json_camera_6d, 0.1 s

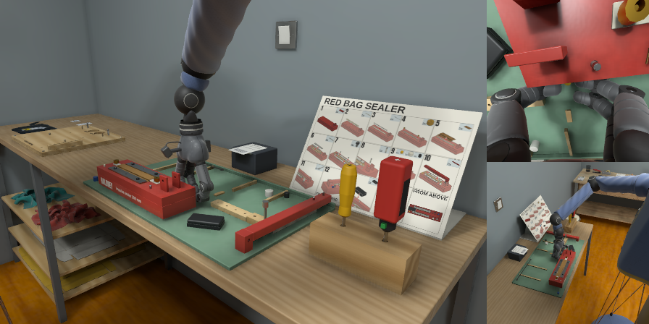R -128 98 976, 2 96 26, -55 -21 81, 19, tips 0 -22 158, 15 20 160, -15 20 160. Camera 406, 0 -95 -30
{"arm": {"position": [-0.128, 0.098, 0.976], "rotation": [-0.833, 0.166, -0.528, -0.553, -0.207, 0.807], "gripper": 0.019, "thumb": [0.000, -0.022, 0.158], "index": [0.015, 0.020, 0.160], "middle": [-0.015, 0.020, 0.160]}}

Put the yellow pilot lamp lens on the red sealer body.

{"arm": {"position": [-0.129, 0.104, 0.978], "rotation": [-0.833, 0.165, -0.529, -0.553, -0.208, 0.807], "gripper": 0.019, "thumb": [0.000, -0.022, 0.158], "index": [0.015, 0.020, 0.160], "middle": [-0.015, 0.020, 0.160]}}
